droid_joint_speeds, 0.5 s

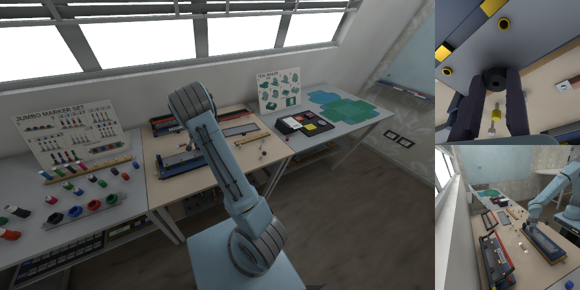R joints -19 42 -23 101 9 49 -1, 583 31 63, 0 -1 -100, 44 90 -1, 23. Torso joints 530. Head -23 46. Camera 14 153 669, 64 -28 -72, -40 -92 0

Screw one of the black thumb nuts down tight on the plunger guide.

[-0.30, 0.18, -0.56, -0.05, 0.46, 0.26, 1.54, 0.80, 0.000, 0.00, 0.00]
